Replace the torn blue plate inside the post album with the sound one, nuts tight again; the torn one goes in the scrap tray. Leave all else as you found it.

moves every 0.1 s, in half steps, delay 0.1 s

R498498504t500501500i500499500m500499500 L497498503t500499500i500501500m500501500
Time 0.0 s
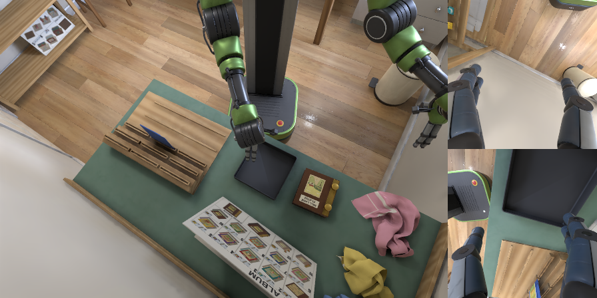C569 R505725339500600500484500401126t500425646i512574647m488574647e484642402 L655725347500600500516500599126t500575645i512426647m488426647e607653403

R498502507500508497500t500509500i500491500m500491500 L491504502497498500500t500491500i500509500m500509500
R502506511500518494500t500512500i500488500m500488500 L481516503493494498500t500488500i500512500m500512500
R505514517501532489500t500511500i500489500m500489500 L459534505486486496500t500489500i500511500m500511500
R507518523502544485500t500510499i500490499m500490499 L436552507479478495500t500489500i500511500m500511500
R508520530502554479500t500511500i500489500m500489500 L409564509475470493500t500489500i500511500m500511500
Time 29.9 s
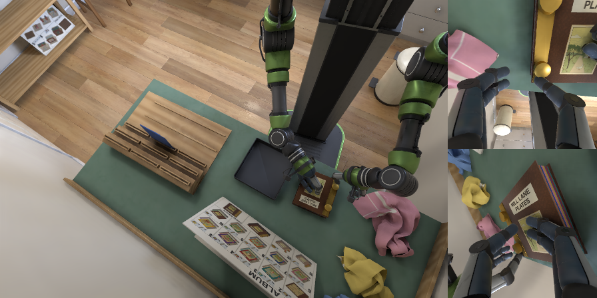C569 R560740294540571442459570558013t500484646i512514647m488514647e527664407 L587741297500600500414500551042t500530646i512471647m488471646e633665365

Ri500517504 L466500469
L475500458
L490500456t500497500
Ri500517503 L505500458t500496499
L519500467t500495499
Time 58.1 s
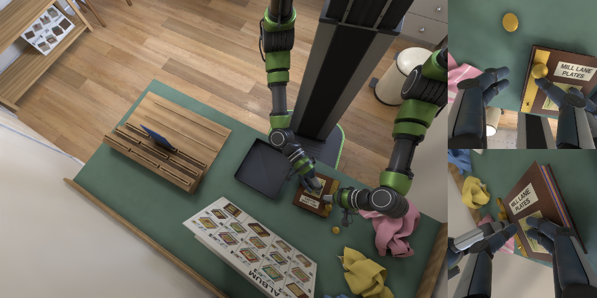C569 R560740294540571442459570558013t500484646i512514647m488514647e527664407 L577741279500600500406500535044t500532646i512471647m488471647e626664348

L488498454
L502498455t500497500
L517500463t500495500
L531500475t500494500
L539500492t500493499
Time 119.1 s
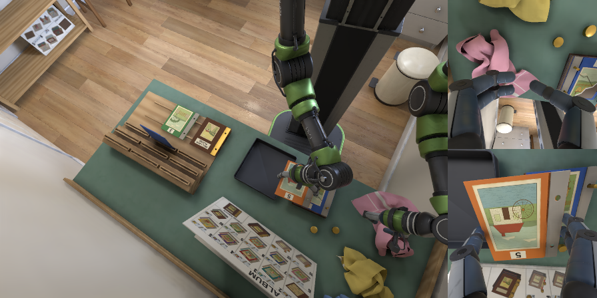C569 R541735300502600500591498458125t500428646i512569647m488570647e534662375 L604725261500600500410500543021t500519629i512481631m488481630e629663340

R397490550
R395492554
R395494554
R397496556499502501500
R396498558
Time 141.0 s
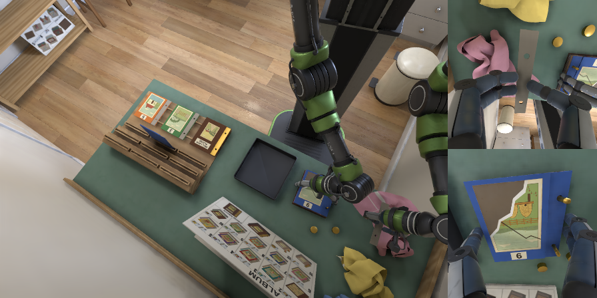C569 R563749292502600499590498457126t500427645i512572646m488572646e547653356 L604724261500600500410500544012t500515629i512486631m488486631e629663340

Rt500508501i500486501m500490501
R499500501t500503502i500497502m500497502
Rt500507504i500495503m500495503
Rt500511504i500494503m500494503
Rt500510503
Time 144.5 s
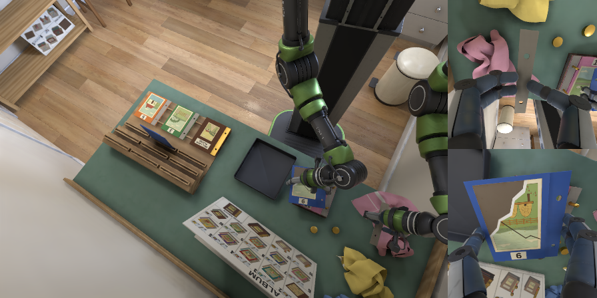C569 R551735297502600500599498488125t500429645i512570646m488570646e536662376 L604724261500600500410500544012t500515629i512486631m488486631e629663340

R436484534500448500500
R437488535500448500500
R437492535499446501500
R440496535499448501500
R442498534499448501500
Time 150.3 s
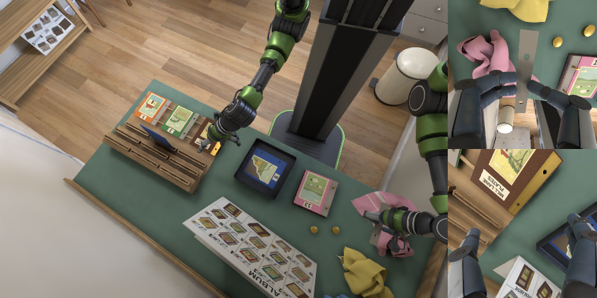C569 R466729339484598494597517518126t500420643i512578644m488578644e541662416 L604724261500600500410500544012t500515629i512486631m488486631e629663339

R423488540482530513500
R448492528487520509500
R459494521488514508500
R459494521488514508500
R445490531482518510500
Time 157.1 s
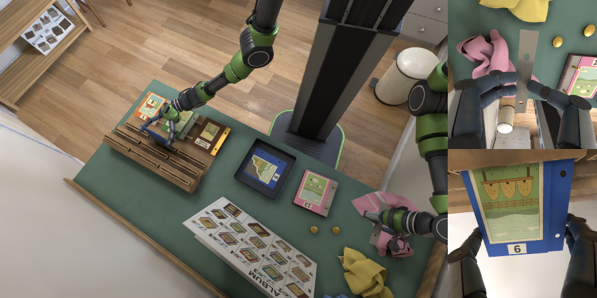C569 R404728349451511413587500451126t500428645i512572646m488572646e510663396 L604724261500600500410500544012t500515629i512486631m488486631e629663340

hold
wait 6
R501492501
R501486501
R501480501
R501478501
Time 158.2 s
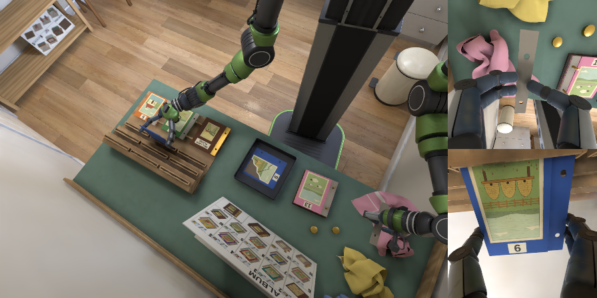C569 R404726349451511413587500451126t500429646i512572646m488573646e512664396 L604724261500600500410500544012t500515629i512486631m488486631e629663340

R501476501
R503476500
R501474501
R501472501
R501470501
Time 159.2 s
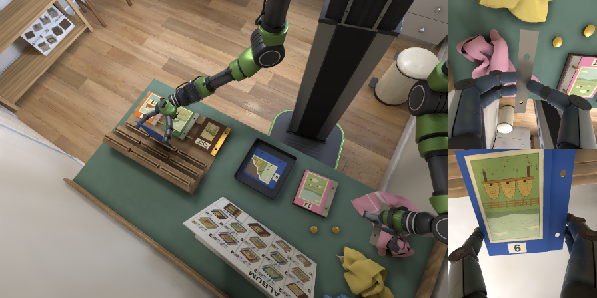C569 R404718349451511413587500451126t500429646i512572646m488573646e519664397 L604724261500600500410500544012t500515629i512486631m488486631e629663340

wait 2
R500496503501502501500
R498490504503504500500
R497480506507508499500
R495468507509512498500
R498456510512516495500
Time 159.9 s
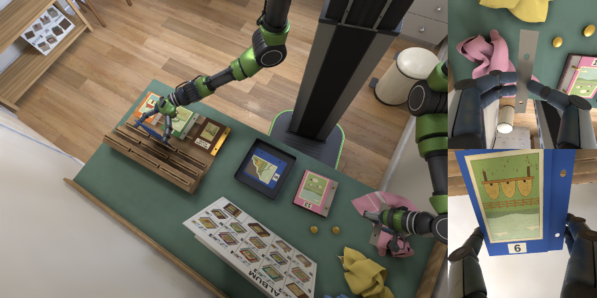C569 R404715350448514416585501448126t500429646i512572646m488573646e522665397 L604724261500600500410500544012t500515629i512486631m488486631e629663340

R507446510512518492500
R515436511513518488500
R526430508512516486500
R535426506511512485500
R542428505509510486500
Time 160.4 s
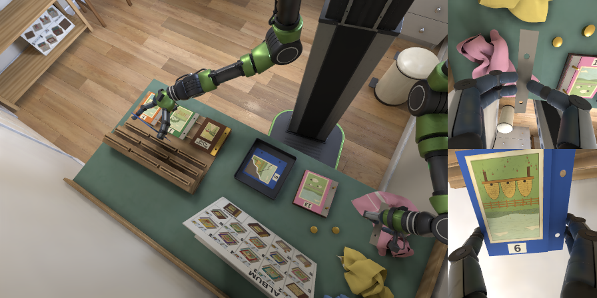C569 R406703352440526424578500438126t500429646i512572646m488573646e535665399 L604724261500600500410500544012t500515629i512486631m488486631e629663340

R545434502508506485500
R542446502505504488500
R534460499503500489500
R521476500
hold
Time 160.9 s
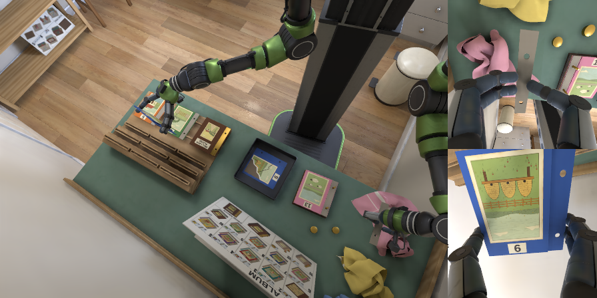C569 R414693351441534427576495436126t500429646i512572646m488573646e544663402 L604724261500600500410500544012t500515629i512486631m488486631e629663339

R504496502
hold
hold
R509502495501498499500
R519508488504498496500
R532514476509494492500
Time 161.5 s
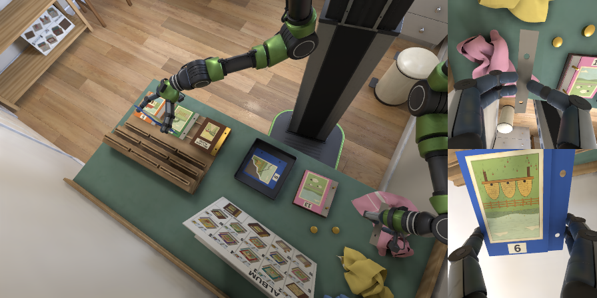C569 R415693351441535427577495436126t500429646i512572646m488573646e545663402 L604724261500600500410500544012t500515629i512486631m488486631e629663339

R546520464512492486500
R559526455516490482500
R571532447519488480500
R581534443522486477500
R587536441522486477500
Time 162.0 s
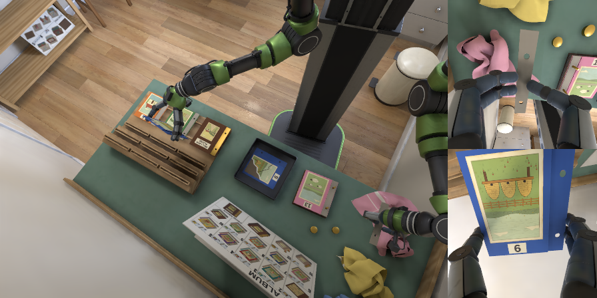C569 R426699342450548428580493440126t500429646i512572646m488573646e547663407 L604724261500600500410500544012t500515629i512486631m488486631e629663339

R591534442524486479500
R591532445524486479500
R593532448525486480500
R595530450525488480500
R597530453525488483500
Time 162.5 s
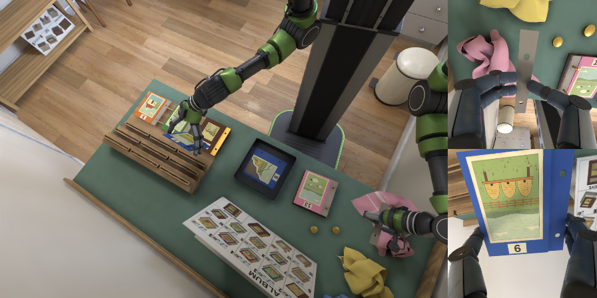C569 R447707329467568435584490447126t500429646i512572646m488573646e545662413 L604724261500600500410500544012t500515629i512486631m488486631e629663339

R599528454525488483500
R600528456525488483500
R600528456526488484500i500494502m500491503
R601528457525490486500
R601528460526490487500
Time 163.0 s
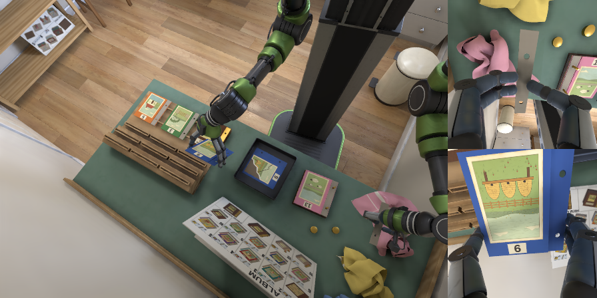C569 R465713320479581445586490451126t500429646i512572646m488573646e538663415 L604724261500600500410500544012t500515629i512486631m488486631e629663339

R603530461526490487500
R603528461525490489500
R604530463526492490500
R604528463526492490500
R604530463527494491500
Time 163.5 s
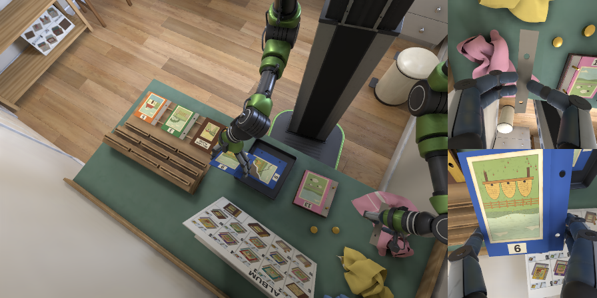C569 R486720312488591460588492454126t500429646i512572646m488572646e530664408 L604724261500600500410500544012t500515629i512486631m488486631e629663340

R604530463526494493500
R605530461526496493500
R605530461526496493500
R605530461526496496500
R604530463526496496500
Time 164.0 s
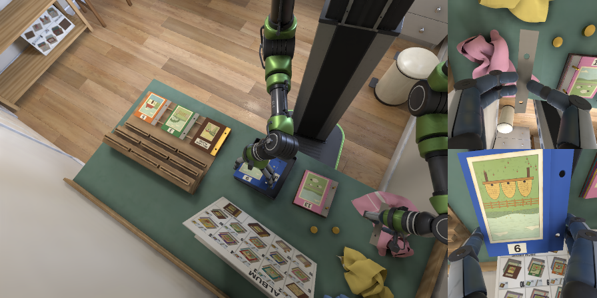C569 R508726304493597478590496456126t500429646i512572646m488572646e528665393 L604724261500600500410500544012t500515629i512486631m488486631e629663340

R604528463524498494500
R604528463523498493500
R604526463522498494500
R605526464522498494500
R605526467520500493500
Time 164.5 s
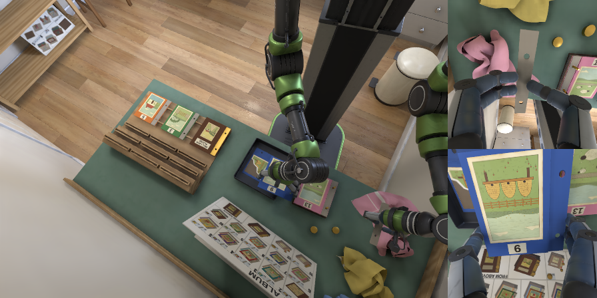C569 R530733296496600494590501457126t500429646i512572646m488572646e533661373 L604724261500600500410500544012t500515629i512486631m488486631e629663340

R603524471519500491500
R595522477516500491500
R583518482513500491500
R557520489
R536522495
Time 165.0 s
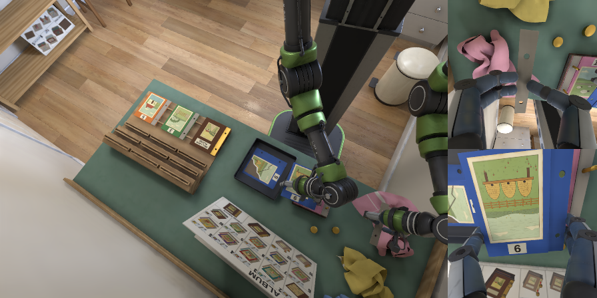C569 R550738290501600506590502457126t500429646i512572646m488572646e541654356 L604724261500600500410500544012t500515629i512486631m488486631e629663340

R514518501502502496500
hold
hold
hold
hold
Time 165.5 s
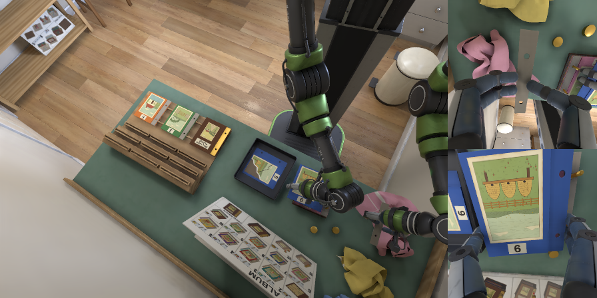C569 R553741289504600508590500456126t500429646i512572646m488572646e542653354 L604724261500600500410500544012t500515629i512486631m488486631e629663340

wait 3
R497498503t500510503i500495502
hold
hold
R500488503503500497500
R501478501506498495500
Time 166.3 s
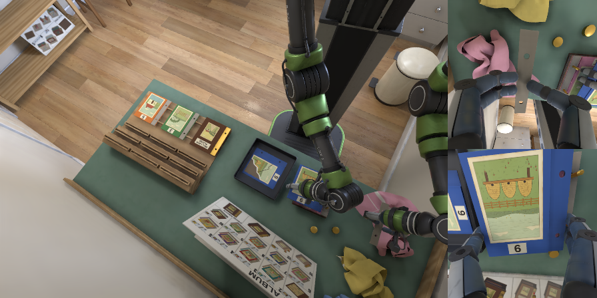C569 R552741289504600508590500456126t500429646i512573646m488573646e542653354 L604724261500600500410500544012t500515629i512486631m488486631e629663340

R511478498
R522484491504500496500
R532492487
R535498485
R530506489
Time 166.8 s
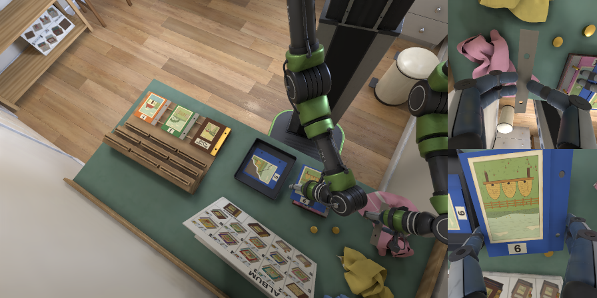C569 R556738288506599511590499457126t500429646i512573646m488573646e544650350 L604724261500600500410500544012t500515629i512486631m488486631e629663340

R522512491
R511516498
R501518501
R498520504
R497520503
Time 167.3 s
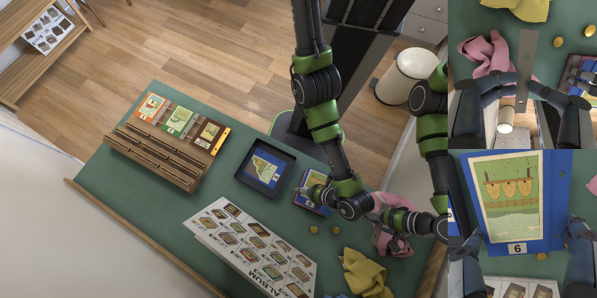C569 R560741286506599511590499457126t500429646i512573646m488573646e546646345 L604724261500600500410500544012t500515629i512486631m488486631e629663340

R498514504
hold
hold
hold
R497500503
R497500503501500499500
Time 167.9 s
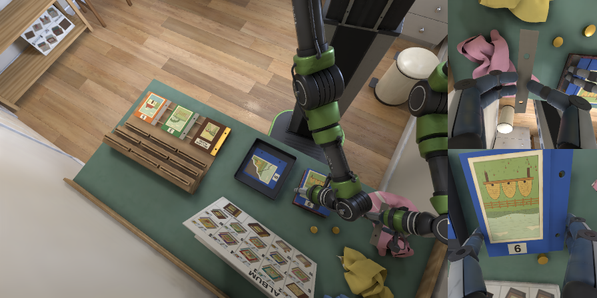C569 R560744286506599511590499457126t500429646i512573646m488573646e547645344 L604724261500600500410500544012t500515629i512486631m488486631e629663340

R499502501 Lt500495497i500503499m500502499
R499504501
R499508501
R499508501
R498508504
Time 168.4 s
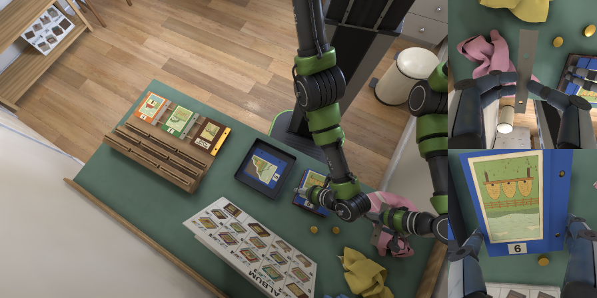C569 R560745286507599512590499457126t500429646i512573646m488573646e548643341 L604724261500600500410500544012t500514628i512485631m488485631e629663340

R498508504
hold
hold
hold
hold
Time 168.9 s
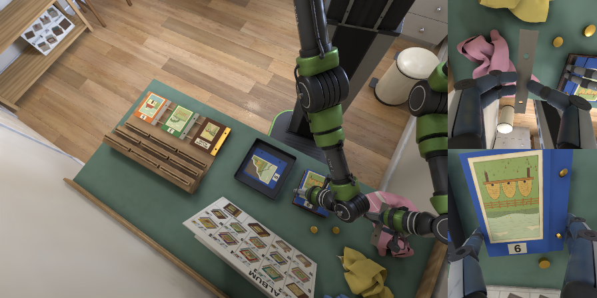C569 R560746286507599512590499457126t500429646i512573646m488573646e548641339 L604724261500600500410500544012t500514628i512485631m488485631e629663340

R498502504
R498508504
R498510504
R498510504
hold
hold
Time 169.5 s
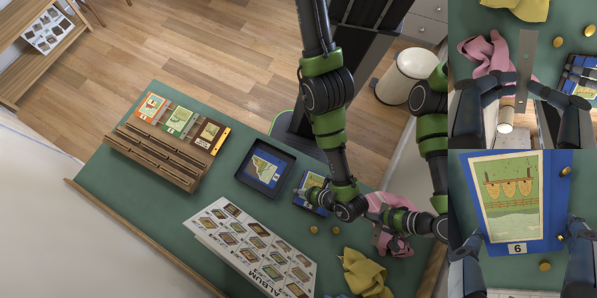C569 R560749286507599512590499457126t500429646i512573646m488573646e550636334 L604724261500600500410500544012t500514628i512485631m488485631e629663340

hold
hold
hold
hold
R498498504
R498502504m500489504e500502497 L500502503
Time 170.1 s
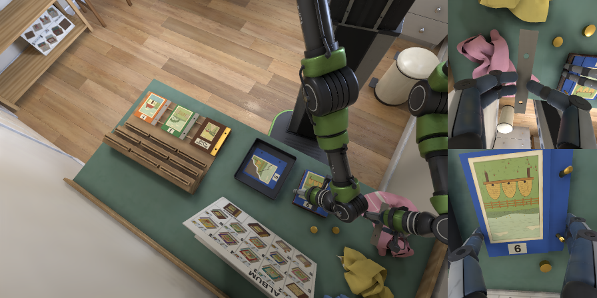C569 R559749286507599512590499457126t500429646i512573646m488573646e550635333 L604724261500600500410500544012t500514628i512485631m488485631e629663340

R498506504e499508499 L500506503
R498508504e499510501 L500508503
Re499506501
hold
hold
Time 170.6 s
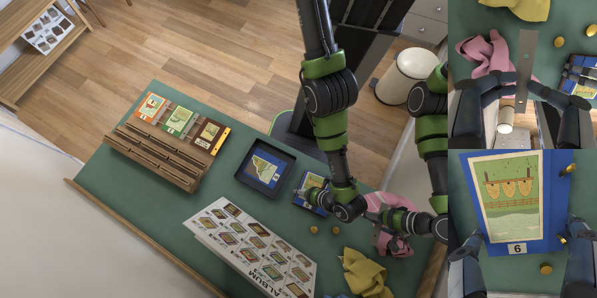C569 R560750286507599512590499457126t500428646i512574646m488574646e550637333 L604726261500600500410500544012t500514628i512485631m488485631e629665340

hold
Rt500505502i500498501m500495502
Rt500499500i500500501m500500501
Rt500499500i500501500m500501500
Rt500498500i500502499m500502499 L497498503
Rt500497500i500503499m500503499
Rt500492496i500507496m500507496
Rt500491496m500507496
Rt500494496m500504497 Lt500496499i500504498m500503499
Ri500502499m500501499
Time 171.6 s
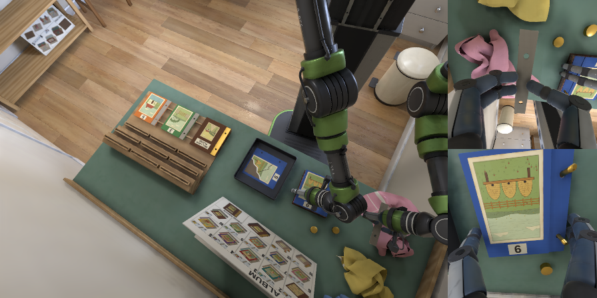C569 R559750286507599512590499457126t500419642i512580643m488581643e550637333 L604726261500600500410500544012t500514628i512485631m488485631e629665340

hold
hold
hold
R499492501
R497478503
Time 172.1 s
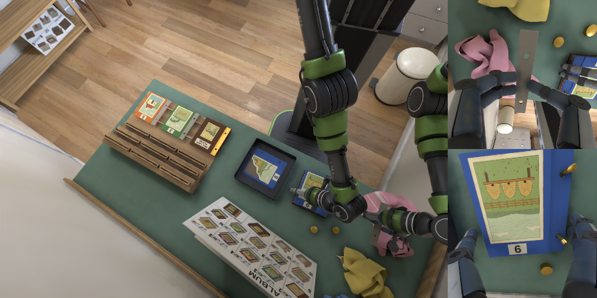C569 R560750286507599512590499457126t500418641i512582642m488582642e550637333 L604726261500600500410500544012t500515629i512485631m488485631e629665340

R497464506 L498498504
R488448511 L485498513
R474438513499498499500 L467498527
R438442521 L445502547
R401452530500496500500 L430508560
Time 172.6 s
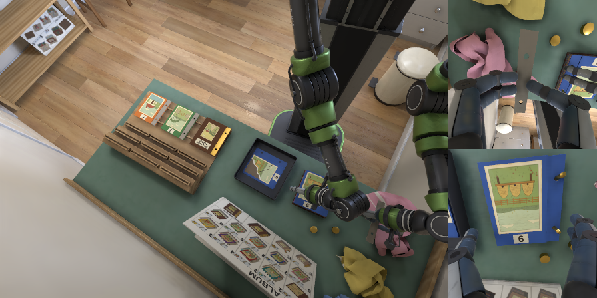C569 R556741287507599511590498457126t500418641i512582642m488582642e543652349 L600726265500600500410500544012t500515629i512485631m488485631e628665343

R372462540499496501500 L421522571
R359470547499496501500 L423538573
R354476553 L428550573
R354480556497498503500 L436556566499498501500
R355486563497500503500 L454554550499496501500
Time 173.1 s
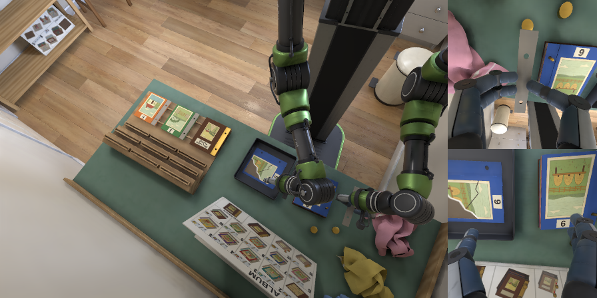C569 R528734296507599510591498459126t500418641i512582642m488582642e531661368 L585734279500600500410501544012t500515629i512485631m488485631e629666352

R359490568 L473548533
R362496574497502503500 L488530516
R364500577498504504500
R366504581498506504500 L498504504
R368504584498506504500
